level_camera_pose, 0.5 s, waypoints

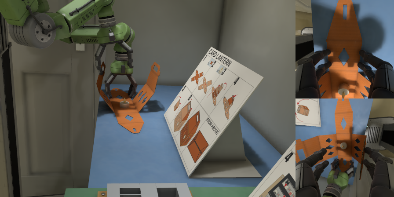R -102 268 1163, 20 98 5, -95 21 -22, 96, tips 18 -53 147, 18 58 148, -18 58 148, -18 -53 147. L -93 420 1308, -2 100 0, 97 2 23, 71, tips 18 43 146, 18 -43 146, -18 -44 146, -18 43 145. Base. Camera 436, 2 31 95, 100 -6 0
R474567541520598505405521478096t500500500i500500500m500500500r500500500 L477605577498600500597502523071t500500500i500500500m500500500r500500500 B500500500

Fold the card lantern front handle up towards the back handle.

R494564545541591509412542479103t500496500i500502498m500503499r500495500 L476607577500600500597500523077i500493501m500508500
